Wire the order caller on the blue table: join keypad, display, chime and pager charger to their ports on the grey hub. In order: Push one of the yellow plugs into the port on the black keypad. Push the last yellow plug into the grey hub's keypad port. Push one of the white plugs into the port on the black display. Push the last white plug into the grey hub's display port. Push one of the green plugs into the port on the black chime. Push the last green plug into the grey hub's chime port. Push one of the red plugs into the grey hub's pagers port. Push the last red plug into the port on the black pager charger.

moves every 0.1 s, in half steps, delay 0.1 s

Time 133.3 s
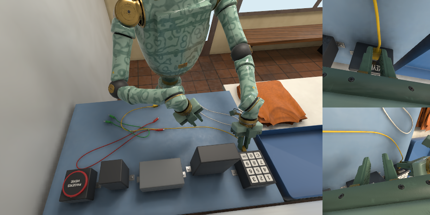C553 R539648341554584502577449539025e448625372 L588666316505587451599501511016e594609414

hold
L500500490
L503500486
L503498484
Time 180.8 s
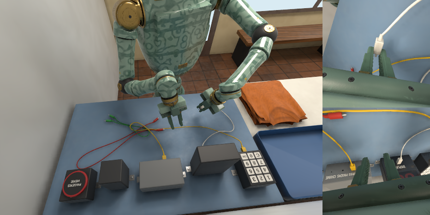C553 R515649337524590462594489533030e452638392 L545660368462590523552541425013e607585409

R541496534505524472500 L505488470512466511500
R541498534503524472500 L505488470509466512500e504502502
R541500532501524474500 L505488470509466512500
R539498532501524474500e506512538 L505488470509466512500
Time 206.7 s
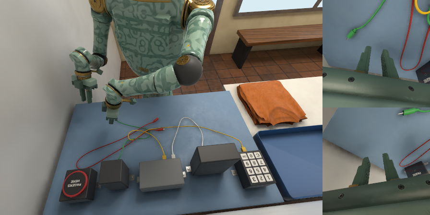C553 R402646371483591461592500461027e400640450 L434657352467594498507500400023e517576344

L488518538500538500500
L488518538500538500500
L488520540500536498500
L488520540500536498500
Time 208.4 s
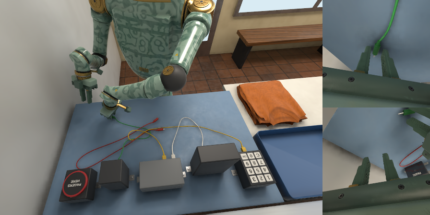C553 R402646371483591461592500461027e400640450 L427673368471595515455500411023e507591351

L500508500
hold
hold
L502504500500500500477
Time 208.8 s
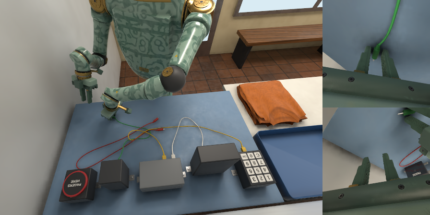C553 R402646371483591461592500461027e400640450 L427674368471595515455500411023e507592351

hold
hold
hold
L498502496498498500500
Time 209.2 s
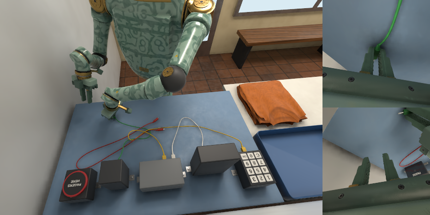C553 R402646371483591461592500461027e400640451 L427674368471594515455501411011e508592351

L498486496498490502500
L500470496500482502500
L512458491500474502500
L523456483502468502500
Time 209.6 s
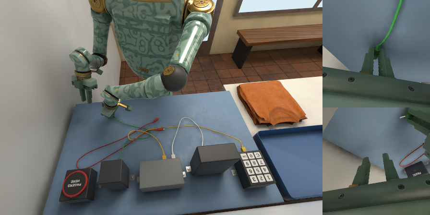C553 R402646371484591461592500461027e400640450 L427670367469594512464500407011e508589350

L531462475502464502500
L535468469500464502500e535464481
L537468468500464502500
L537468468502464502500
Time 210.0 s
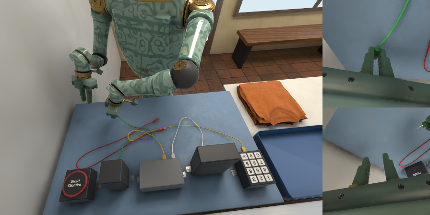C553 R402646371484591461592500461027e400640450 L434662361465594503490500400011e516581346

L539472468500464502500
L540476466500462502500
L537486468500464502500
L537494468500464502500
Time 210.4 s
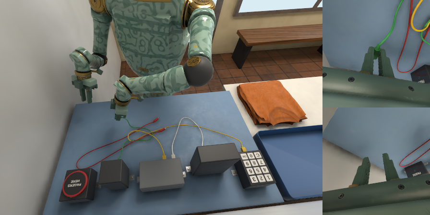C553 R402646371484591461592500461027e400640451 L443656352464593492522500402011e527575342

L537498468500464502500
L537498468498464502500
L537500468498462500500
L537500468500462502500
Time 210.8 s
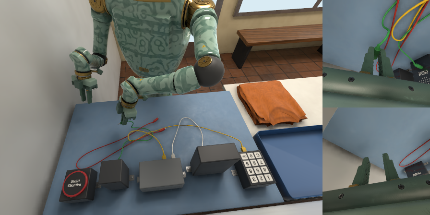C553 R402646371484591461592500461027e400640451 L451656346466592483545500411011e533575342

L537500468500464502500
L540500466498464502500
L537500468498464500500e520492499
L537498468498464500500
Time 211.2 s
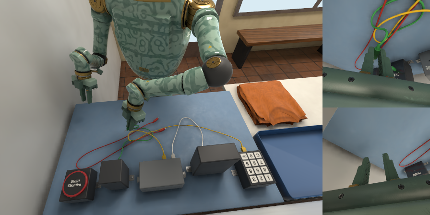C553 R402646371483591461592500461027e400640450 L460656338472592473571501429011e540575342

L537498468498464502500
L540500466498464502500
L539500468498464500500
L537502468498464500500
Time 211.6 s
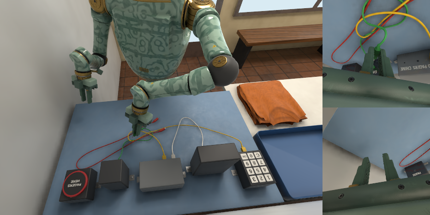C553 R402646371483591461592500461027e400640450 L467656331479591466586501448011e543575342

L537504468498464500500
L537506468496464500500
L539506468496462500500
L539506468498462502500
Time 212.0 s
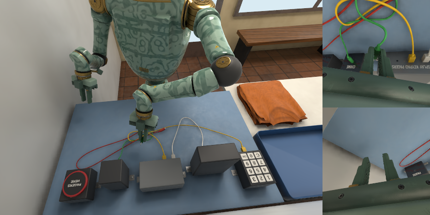C553 R402646371483591461592500461027e400640450 L477658323491591459598500478011e547576342

L537506468498464502500e504498500
L535506468498466500500
L531504471498470500500
L525504479498476500500
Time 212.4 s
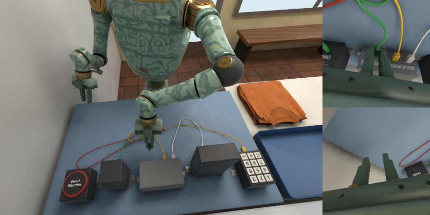C553 R402646371483591461592500461027e400640450 L484659316500590457600501501011e547576342

L514502491498488498500
L504498498
L500498500500500500500
hold
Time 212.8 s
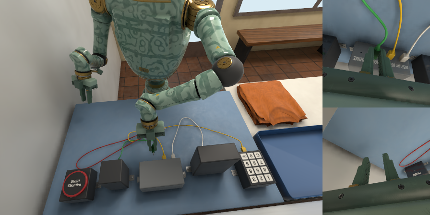C553 R402646371483591461592500461027e400640450 L486659314504590456600500510011e548576343

L498500500
L482506495508500500500
L466516491516500501500
L463524486516500503500
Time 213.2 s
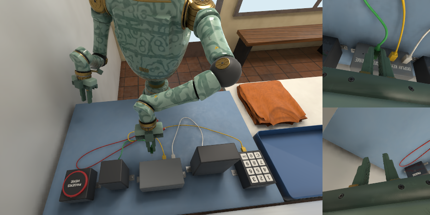C553 R402646371483591461592500461027e400640450 L484661313504592460600500510011e546576342

L469528483512500503500
L481520481
L493510482502500502500
L499504484
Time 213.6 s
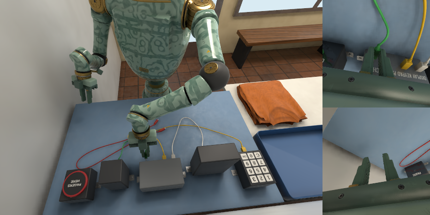C553 R402646371483591461592500461027e400640450 L478666309503595468600500510011e539580342

L503500486500500500500
L503498488
L500498490
L500498492
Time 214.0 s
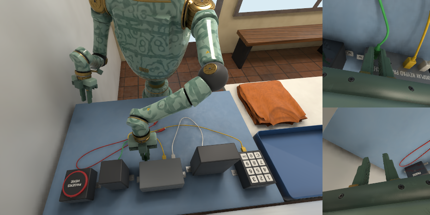C553 R402646371483591461592500461027e400640450 L478666307503595468599500510011e538581343

hold
hold
L501498488496502500500
L503498480494502500500
L503500476492500500500
